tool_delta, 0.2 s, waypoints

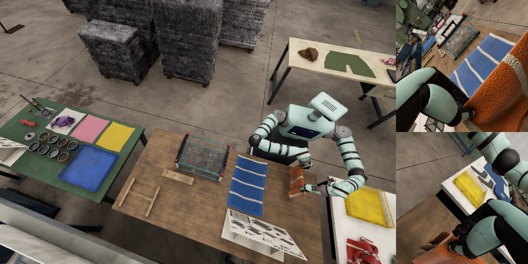R 772 1087 402, -1 100 -1, 95 0 -30, 4, tips 11 24 105, 17 40 105, 1 43 106. L 723 1085 237, 0 100 -1, 96 0 -30, 4, tips 13 -27 104, 14 -44 105, 4 -44 104. Base. Camera 2125, 2 85 53, 100 -2 0

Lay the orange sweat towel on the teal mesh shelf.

R500500479499502499496t503525491i498486493m502491496 L499499480500501500496t502479492i502513494m501504498 B500500500
